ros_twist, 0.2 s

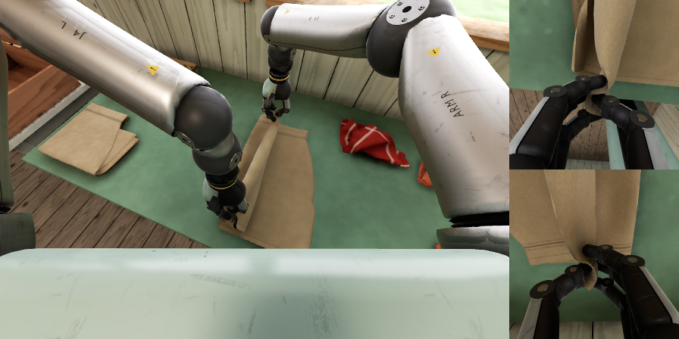R 663 -72 87, -1 0 -100, 34 94 0, 2, tips 0 -11 144, 23 -4 143, 0 9 147, -23 -3 143. L 286 67 131, -7 3 -100, -35 -94 -1, 0, tips 0 6 143, 23 5 143, 0 -12 149, -23 8 140. Base. Head 0 60. Camera 122 1 621, 49 0 -87, 0 -100 0

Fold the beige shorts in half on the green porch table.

right_twist: {linear: {x: -0.010, y: -0.034, z: -0.028}, angular: {x: 0.00, y: 0.00, z: 0.00}}
right_gripper: {position: 0.000}
right_thumb: {thumb_x: 0.000, thumb_y: 0.000, thumb_z: 0.000}
right_index: {index_x: 0.000, index_y: 0.000, index_z: 0.000}
right_middle: {middle_x: 0.000, middle_y: 0.000, middle_z: 0.000}
right_ring: {ring_x: 0.000, ring_y: 0.000, ring_z: 0.000}
left_twist: {linear: {x: -0.024, y: -0.066, z: -0.053}, angular: {x: 0.02, y: -0.04, z: 0.00}}
left_gripper: {position: 0.000}
left_thumb: {thumb_x: 0.000, thumb_y: 0.000, thumb_z: 0.000}
left_index: {index_x: 0.000, index_y: 0.000, index_z: 0.000}
left_middle: {middle_x: 0.000, middle_y: 0.000, middle_z: 0.000}
left_ring: {ring_x: 0.000, ring_y: 0.000, ring_z: 0.000}
cmd_vel: {linear: {x: 0.000, y: 0.000}, angular: {z: 0.00}}
head: {pan: 0.00, tilt: 0.00}
